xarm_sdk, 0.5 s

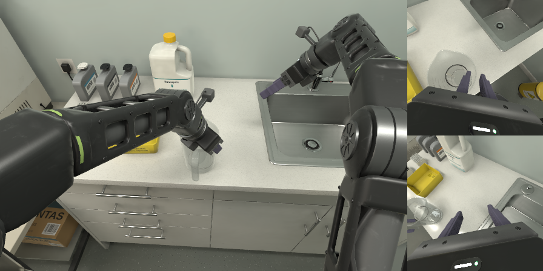R 669 -181 207, 36 45 -82, 78 -63 0, 70. L 478 0 138, 40 -30 -86, -69 -72 -7, 26. Camera 52 4 634, 68 4 -73, 5 -100 0
right.set_servo_cartesian([669.3, -181.1, 206.5, -179.7, -35.0, 50.9])
right.set_gripper_position(541)
left.set_servo_cartesian([478.4, 0.0, 137.6, -175.0, -29.9, -46.6])
left.set_gripper_position(198)

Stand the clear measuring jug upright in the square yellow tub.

right.set_servo_cartesian([669.2, -181.1, 206.6, -179.6, -35.0, 50.9])
left.set_servo_cartesian([477.9, 0.0, 131.7, -175.0, -29.9, -47.1])
left.set_gripper_position(0)
